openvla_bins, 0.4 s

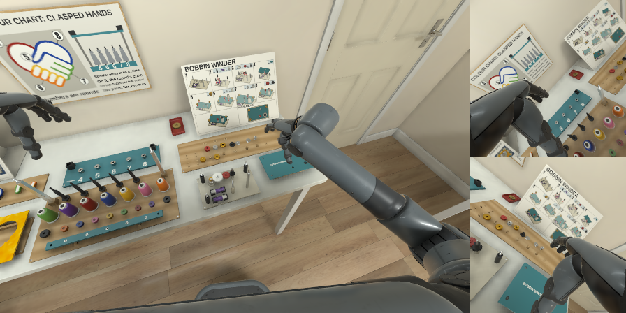R 155 -38 673, 0 62 79, -31 -75 59, 96, tips 16 -29 113, 31 122 113, 6 124 113, -20 123 110. L -435 -53 449, -1 62 79, 9 78 -61, 96, tips 17 13 122, 29 -106 123, 6 -107 125, -18 -107 121. Base. Head -5 52. Camera 644, 0 -62 -79

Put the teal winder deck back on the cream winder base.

159 147 168 128 128 128 255 128 128 128 128 128 128 128 128 128 128 128 128 128 128 128 128 128 128 255 128 128 128 128 128 128 128 128 128 128 128 128 128 128 128 128 128
